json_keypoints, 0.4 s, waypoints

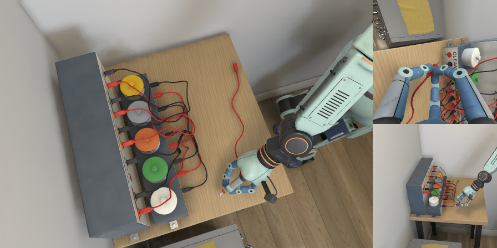R 542 272 100, 62 23 -75, 71 -57 41, 4, tips 0 -13 146, 3 2 141, -11 7 146. Camera 668 385 1026, -6 -33 -94, -97 22 -2
{"arm": {"points": [467.3, 244.5, 190.2, 533.4, 278.5, 95.3, 550.2, 265.0, 105.1], "thumb": [0.0, -12.9, 146.0], "index": [2.9, 1.8, 141.2], "middle": [-11.2, 7.0, 145.8]}}

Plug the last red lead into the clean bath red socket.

{"arm": {"points": [492.7, 267.4, 150.7, 581.4, 285.1, 71.3, 589.5, 268.5, 79.1], "thumb": [0.0, -2.0, 140.0], "index": [-0.9, -0.9, 138.5], "middle": [-0.2, -6.0, 136.7]}}
